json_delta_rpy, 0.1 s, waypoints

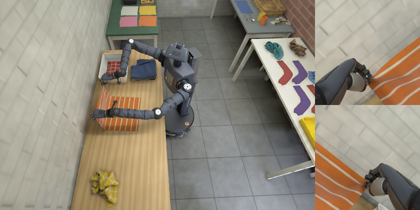R 689 -190 223, 48 -16 -86, 82 -28 50, 0, tips 16 49 121, 22 57 125, 4 53 124, -13 51 122, -28 53 109. L 828 106 223, 43 -25 -87, -75 44 -50, 0, tips 15 -46 122, 22 -58 126, 4 -53 124, -12 -50 122, -27 -52 110. Base. Camera 640 903 1423, -21 -48 -85, -91 41 -1

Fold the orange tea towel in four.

{"right": {"position": {"x": -4.8, "y": 2.8, "z": 0.8}, "rotation": {"roll": -0.2, "pitch": 0.4, "yaw": -0.1}, "thumb": {"thumb_x": 2.6, "thumb_y": 20.0, "thumb_z": -11.0}, "index": {"index_x": -2.4, "index_y": -15.2, "index_z": -6.5}, "middle": {"middle_x": 0.1, "middle_y": -4.1, "middle_z": -2.3}, "ring": {"ring_x": 0.0, "ring_y": 0.9, "ring_z": 0.0}, "little": {"little_x": 0.1, "little_y": 0.0, "little_z": 0.0}}, "left": {"position": {"x": -1.8, "y": 2.9, "z": 0.7}, "thumb": {"thumb_x": 3.4, "thumb_y": -21.9, "thumb_z": -11.2}, "index": {"index_x": -1.4, "index_y": 18.8, "index_z": -8.3}, "middle": {"middle_x": 1.2, "middle_y": 4.4, "middle_z": -1.8}, "ring": {"ring_x": 0.0, "ring_y": 0.1, "ring_z": 0.0}}}
